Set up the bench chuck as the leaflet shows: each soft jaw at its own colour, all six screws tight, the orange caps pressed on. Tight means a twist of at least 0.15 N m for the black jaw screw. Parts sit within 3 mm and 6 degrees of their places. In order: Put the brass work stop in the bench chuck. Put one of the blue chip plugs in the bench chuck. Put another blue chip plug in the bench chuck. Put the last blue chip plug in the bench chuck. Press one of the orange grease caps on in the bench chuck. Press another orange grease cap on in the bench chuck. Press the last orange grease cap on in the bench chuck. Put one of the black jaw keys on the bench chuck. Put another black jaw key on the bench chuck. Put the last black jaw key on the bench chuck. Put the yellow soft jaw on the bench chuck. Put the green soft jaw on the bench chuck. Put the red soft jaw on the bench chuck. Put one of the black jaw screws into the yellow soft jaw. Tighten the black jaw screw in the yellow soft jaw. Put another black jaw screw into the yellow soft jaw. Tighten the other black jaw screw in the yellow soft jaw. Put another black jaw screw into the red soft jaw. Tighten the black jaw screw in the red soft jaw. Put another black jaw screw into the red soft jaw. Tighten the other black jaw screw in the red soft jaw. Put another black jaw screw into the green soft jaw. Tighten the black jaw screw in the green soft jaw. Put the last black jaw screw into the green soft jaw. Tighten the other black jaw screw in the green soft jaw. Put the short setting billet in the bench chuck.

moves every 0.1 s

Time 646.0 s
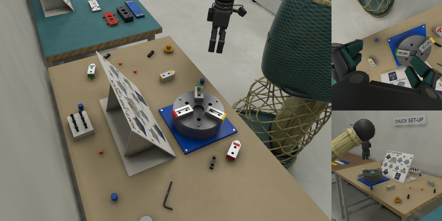C550 R550636455500600500478500403112e560572574

hold
R500499500
R500495500e500495500
R500489500e500489500
R501484499e500484500
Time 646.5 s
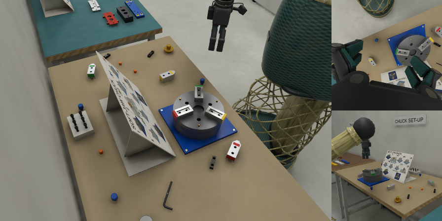C550 R549633455500600500478500403112e560570574

R501481499e500481500
R500477500e501478500
R500475500e501478500
R500476500e500479500
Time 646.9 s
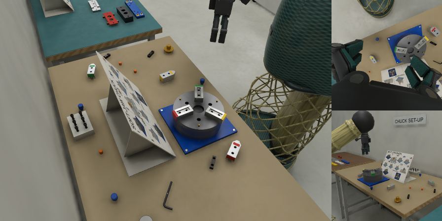C550 R550623455500600500478500403112e560561574

R500478500e500479500
R500480500e500479500
R500480500e500480500
R500480500e500480500
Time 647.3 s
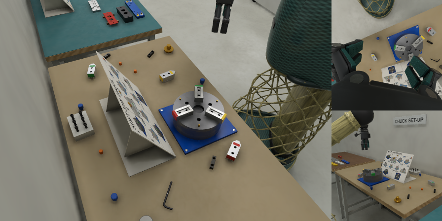C550 R550614455500600500478500403112e560551574

R500480500e500480500
R500480500e500480500
R501481500e500480500
R501480500e500480500
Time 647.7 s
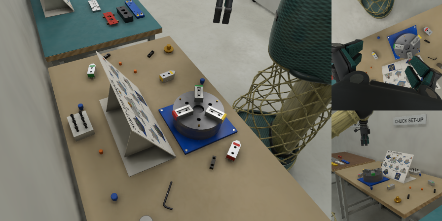C550 R550605455500600500478500403112e560542574

R500479499e500480500
R500480499e500480500
R500481500e500480500
R500481500e500481500
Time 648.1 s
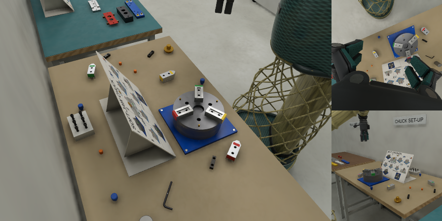C550 R550596455500600500478500403112e560533574

R500481500e500482500
R500481500e500481500
R500480500e500480500
R500480500e500480500
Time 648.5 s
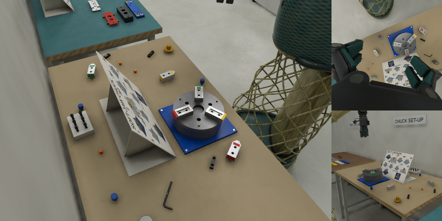C550 R549587455500600500478500403112e560525574

R501481500e500481500
R500484500e499482500
R500489500e498485500
R500495499e499492500
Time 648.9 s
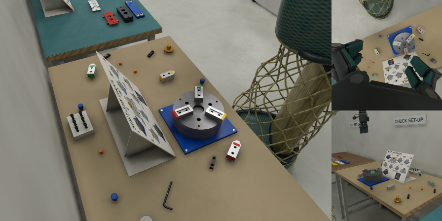C550 R550581455500600500478500403112e560517574

hold
R500499500
hold
hold
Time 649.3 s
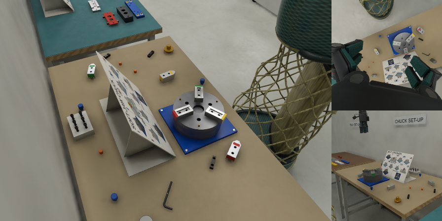C550 R549580455500600500478500403112e560517574

hold
B500500504
B499500516
B498500532
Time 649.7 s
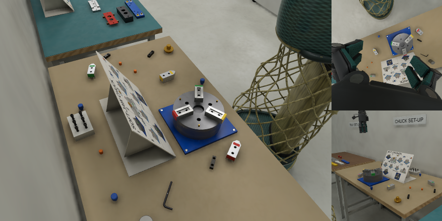C550 R551580451500600500481500402112e558517572

R501500497 B498500547
B498500558
B497500564
R501500500 B497500566
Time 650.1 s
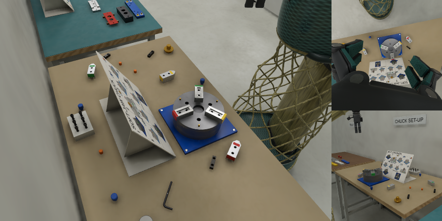C550 R564580428500600500499500400112e549517551

B497500563
B497500555
B498500542
R499499501 B499500527
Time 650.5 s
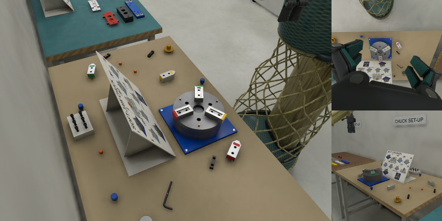C550 R577580412500600501514501401112e544517529

hold
R499499503
hold
R500500500
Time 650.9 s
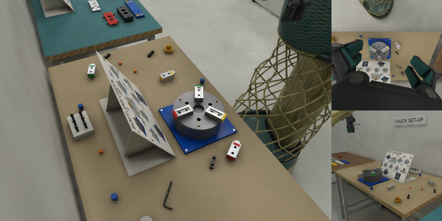C550 R578580412500600500515500401112e543517527

hold
hold
hold
R500500502500500500460
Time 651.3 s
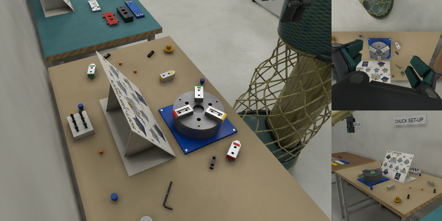C550 R578580412500600500515500401112e543517527

R497501506500502500460
R493503512500504500460
R486510524500506500460
R480519535500509500464
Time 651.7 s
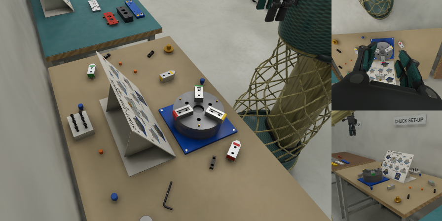C550 R573584419500600500507500400054e542517533

R476527543500511500500
R474532546500512500500
R473534547500513500500
R474535546500513500500
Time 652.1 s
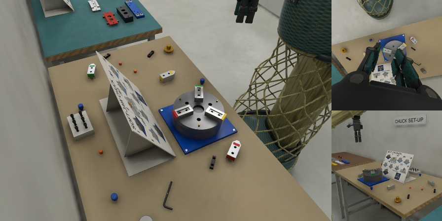C550 R562598440500600500488500401038e537523554

R474535547501512500500
R474535547501512500500
R474535546500512500500
R474535546500513500500
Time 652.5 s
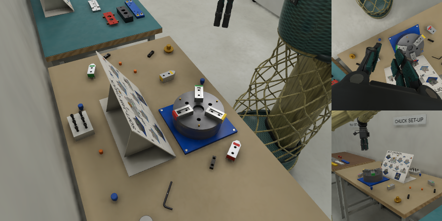C550 R550614461500600500470500405038e536530575

R473535547501513500500
R473535546501512500500
R474535546500512500500
R474536546500513500500e507525544
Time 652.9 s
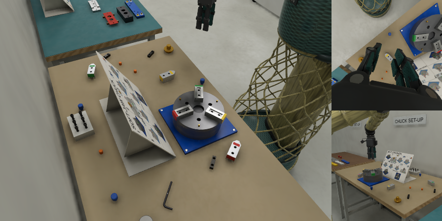C550 R539630482501600500452500412038e538539595

R474535546501513501500
R474535546501512501500
R474535546500512500500
R473535546500513500500
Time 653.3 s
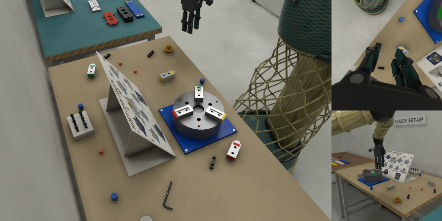C550 R527646503501600500436500423038e543549614

R473535546500513501500e515523536
R474535545501512501500e515522534
R474535546501512500500e515522530
R473535545500512500500
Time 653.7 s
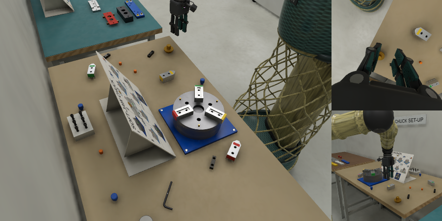C550 R515662524501600500422501437038e549559628

R473536545500513501500
R474536544501513501500
R478534539501511501500
R481530532500510501500
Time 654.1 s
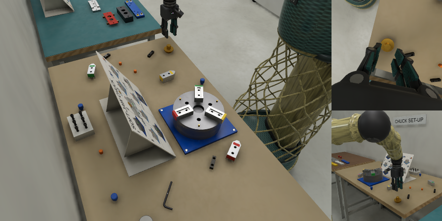C550 R505678542501600500412501452038e555567637

R487523521500507501500
R493516512500505501500e502510503
R497507504e502506503
Re500502500
